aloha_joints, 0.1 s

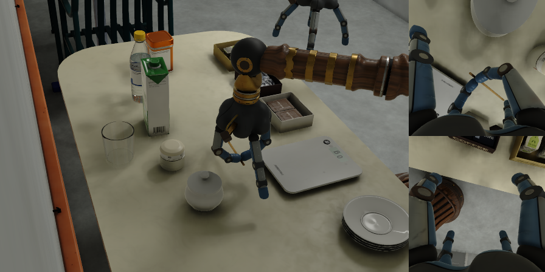R joints 29 41 -85 97 41 -98 137, 587 6 123, 1 2 -100, 25 -97 -1, 195, tips 0 -110 179, 109 0 179, 0 109 179, -109 0 179. L joints -100 -42 100 78 41 -87 -140, 585 601 47, 0 0 -100, 71 70 0, 0, tips 0 9 162, 134 0 167, 0 -10 162, -130 0 169. Torso joints 484. Camera 276 1533 847, 32 -73 -60, -91 -42 3
[-1.751, -0.733, 1.745, 1.357, 0.717, -1.523, -2.451, 0.00, 0.000, 0.009, 0.162, 0.134, 0.000, 0.167, 0.000, -0.010, 0.162, -0.130, 0.000, 0.169, 0.512, 0.719, -1.482, 1.696, 0.723, -1.702, 2.396, 1.00, 0.000, -0.110, 0.179, 0.109, 0.000, 0.179, 0.000, 0.109, 0.179, -0.109, 0.000, 0.179, 0.484]

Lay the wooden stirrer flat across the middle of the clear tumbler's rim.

[-1.704, -0.711, 1.722, 1.418, 0.684, -1.526, -2.423, 0.00, 0.000, 0.009, 0.161, 0.138, 0.000, 0.164, 0.000, -0.009, 0.161, -0.132, 0.000, 0.169, 0.513, 0.719, -1.483, 1.698, 0.723, -1.703, 2.397, 1.00, 0.000, -0.110, 0.179, 0.109, 0.000, 0.179, 0.000, 0.109, 0.179, -0.109, 0.000, 0.179, 0.484]
